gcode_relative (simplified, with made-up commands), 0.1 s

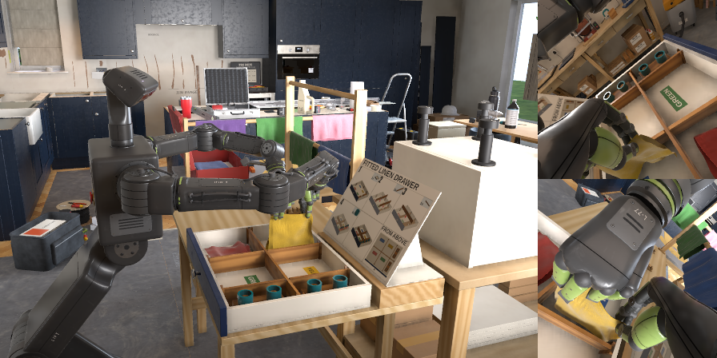R 585 -35 171, 1 2 -100, 7 100 2, 0, tips 16 31 124, 24 45 124, 7 45 125, -10 43 56, -22 42 51. L 488 -27 171, -1 -2 -100, 7 100 -2, 0, tips 16 -34 124, 24 -50 124, 8 -47 125, -10 -43 56, -22 -42 51. Base. Camera -82 -1352 717, 36 89 -28, 93 -38 0

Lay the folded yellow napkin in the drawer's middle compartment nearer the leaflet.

T1 G91 G1 X-0.4 Y-9.5 Z-2.6
T2 G91 G1 X-0.6 Y-9.5 Z-2.7
